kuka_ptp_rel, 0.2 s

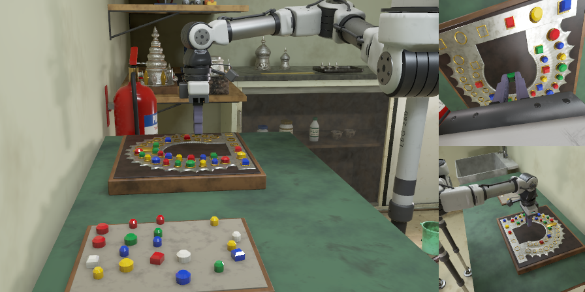R joints 95 104 -94 108 103 -82 16, 600 -315 98, 0 0 -100, 8 100 0, 15. Torso joints 596. Base. Camera 743 753 364, -17 -94 -28, -98 18 1

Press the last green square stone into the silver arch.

PTP_REL {A1 3.19, A2 -0.84, A3 -0.51, A4 -3.76, A5 -0.52, A6 -0.56, A7 -7.76}
GRIP(0.0)
